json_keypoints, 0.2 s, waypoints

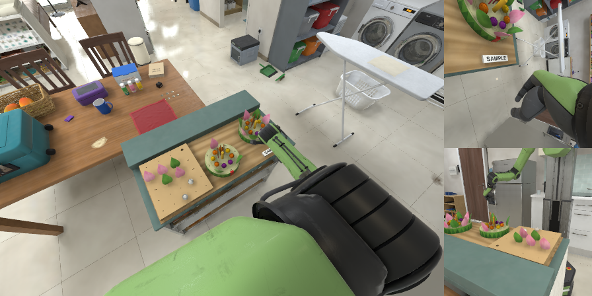R 306 -474 194, -60 -8 -80, 47 -84 -26, 7, tips 15 31 124, 16 63 126, 6 43 74, -10 40 66. Base. Head -28 58. Camera 111 -33 897, 47 -25 -85, -47 -88 0
{"arm": {"points": [377.4, -464.2, 289.3, 299.3, -462.4, 197.2, 311.9, -485.3, 190.1], "thumb": [15.0, 31.1, 124.3], "index": [15.9, 63.1, 125.9], "middle": [6.3, 43.3, 74.0], "ring": [-9.9, 40.2, 66.0]}, "base": [0.0, 0.0, 0.000], "head": [-0.490, 1.011]}

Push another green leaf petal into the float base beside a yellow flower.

{"arm": {"points": [377.4, -464.1, 289.4, 299.4, -462.4, 197.2, 312.0, -485.2, 190.1], "thumb": [15.4, 30.4, 124.2], "index": [15.8, 62.9, 125.8], "middle": [6.3, 43.4, 74.1], "ring": [-9.9, 40.2, 66.1]}, "base": [0.0, 0.0, 0.013]}
